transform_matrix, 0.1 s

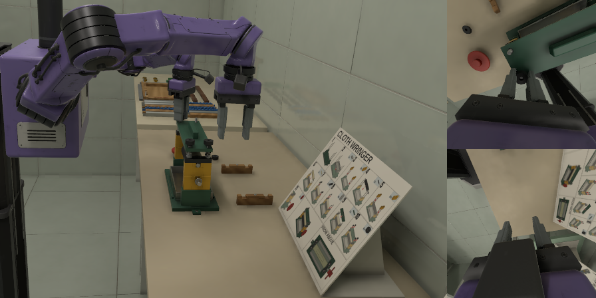R 477 -299 303, 0 0 -100, 100 -1 0, 46. L 415 185 207, 0 0 -100, -55 -83 0, 24. Base. Camera 235 -1285 605, 21 92 -32, 98 -19 8
right matrix: 0.005 1.000 0.002 0.477 1.000 -0.005 -0.003 -0.299 -0.003 0.002 -1.000 0.303; gripper: 0.046
left matrix: 0.834 -0.552 0.002 0.415 -0.552 -0.834 0.002 0.185 0.000 -0.003 -1.000 0.207; gripper: 0.024
base: 0.000 0.000 0.000

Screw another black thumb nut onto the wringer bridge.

right matrix: 0.006 1.000 0.001 0.478 1.000 -0.006 -0.004 -0.299 -0.004 0.001 -1.000 0.302
left matrix: 0.819 -0.574 0.001 0.416 -0.574 -0.819 0.002 0.183 0.000 -0.003 -1.000 0.205; gripper: 0.000
